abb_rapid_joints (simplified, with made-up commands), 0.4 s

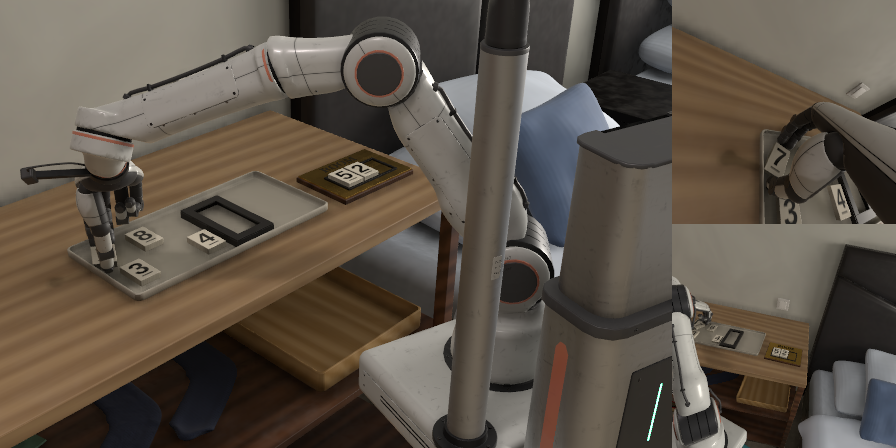R joints -55 28 85 -58 68 66, 534 477 26, -2 -1 -100, 98 -19 -1, 65, tips 21 23 177, 34 109 178, 9 110 178, -14 57 93, -31 55 85. Torso joints 329. Base. Camera -770 776 785, 76 -44 -48, -49 -87 1
MoveAbsJ [-54.7,27.7,85.3,-58.4,68.1,66.0], v10, fine, tool0;
g_MoveTo 65.2;
Set_thumb [21.4,23.1,176.8];
Set_index [33.9,109.4,178.0];
Set_middle [9.4,109.7,177.7];
Set_ring [-13.9,57.3,93.4];
Set_little [-30.6,55.2,84.9];
Set_torso [328.9];
Set_base [0.0,0.0,0.0];

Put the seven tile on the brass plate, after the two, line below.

MoveAbsJ [-54.6,27.0,84.2,-58.2,69.7,64.1], v40, fine, tool0;
Set_thumb [21.4,23.2,176.8];
Set_index [34.0,109.1,178.2];
Set_little [-30.3,55.2,85.1];
Set_base [0.0,0.1,0.0];
